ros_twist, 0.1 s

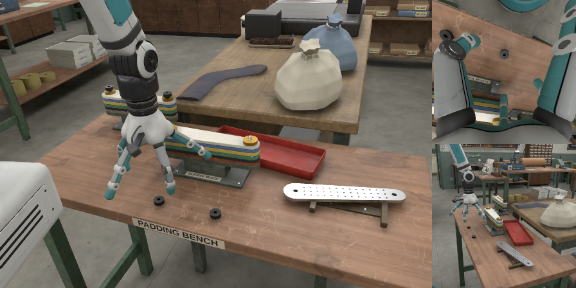R 456 -111 884, 0 0 -100, 75 67 0, 133, tips 0 -73 147, 112 -37 129, 44 61 147, -44 61 147, -112 -37 129. Base. Camera -136 -369 1333, 83 17 -53, 16 -99 -6

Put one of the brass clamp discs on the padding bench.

twist: {linear: {x: 0.054, y: -0.001, z: 0.153}, angular: {x: 0.00, y: 0.00, z: 0.00}}
gripper: {position: 0.118}
thumb: {thumb_x: 0.000, thumb_y: 0.020, thumb_z: 0.000}
index: {index_x: 0.000, index_y: 0.000, index_z: 0.000}
middle: {middle_x: -0.017, middle_y: -0.023, middle_z: 0.000}
ring: {ring_x: 0.027, ring_y: -0.023, ring_z: 0.000}
little: {little_x: 0.000, little_y: 0.000, little_z: 0.000}
cmd_vel: {linear: {x: 0.000, y: 0.000}, angular: {z: 0.00}}
